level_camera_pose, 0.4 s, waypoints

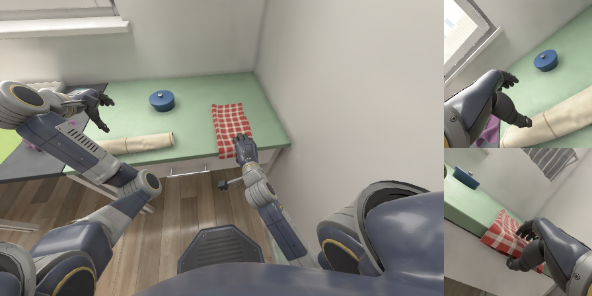R 62 502 351, -10 77 64, -11 -64 76, 60, tips 15 10 125, 21 85 126, 4 85 125, -13 85 122, -28 87 109. L -389 347 383, -3 97 26, 15 26 -95, 90, tips 14 6 124, 21 -100 125, 4 -100 125, -12 -100 122, -27 -96 106. Base. Head -9 54. Camera 1298, 0 81 58, 100 0 0
R515626338490577564489436576060t500500500i500500500m500500500r500500500l500500500 L403587346497597526515526405090t500500500i500500500m500500500r500500500l500500500 B500500500 E500500

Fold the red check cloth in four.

R516625337490577564489436576050t500504500i500494500m500492500r500492500l500492500 Ll499497499
